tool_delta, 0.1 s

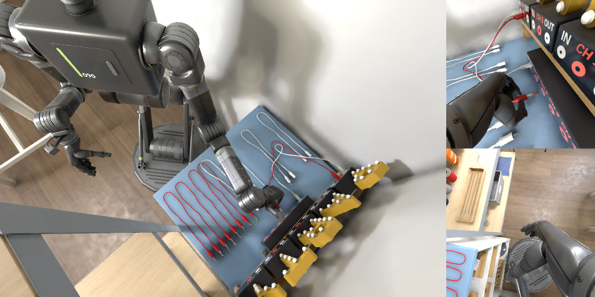R -443 819 239, 69 72 -12, -68 57 -45, 96, tips 15 -12 123, 21 106 124, 4 106 125, -13 107 122, -28 104 102. L 243 925 98, 24 91 -34, -69 -10 -72, 2, tips 18 -35 106, 18 -57 107, 7 -45 63, -10 -42 56, -22 -42 51. Base. Camera 940, 3 94 35, 100 -3 0

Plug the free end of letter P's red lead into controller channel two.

R500500500t500500500i500500500m500500500r500500500l500500500 L507502503501500499498t501490494i502510494m500501500r500500500l501501501 B500500500
